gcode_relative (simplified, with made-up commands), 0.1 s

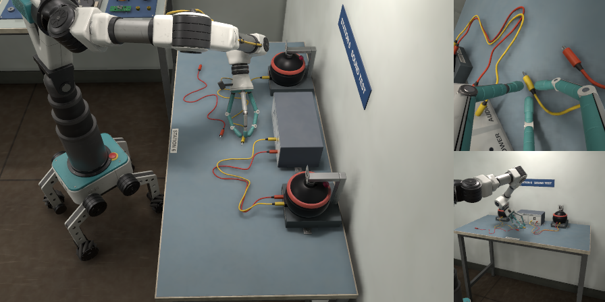R 389 -600 15, -39 -59 -70, 39 59 -71, 20, tips 0 -17 199, 15 7 199, -14 7 199. Base. Camera -284 -1325 1128, 40 49 -77, 77 -64 0

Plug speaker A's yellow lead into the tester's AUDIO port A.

G91 G1 X0.0 Y0.0 Z0.0 A0.0 B0.0 C0.0 S21.8
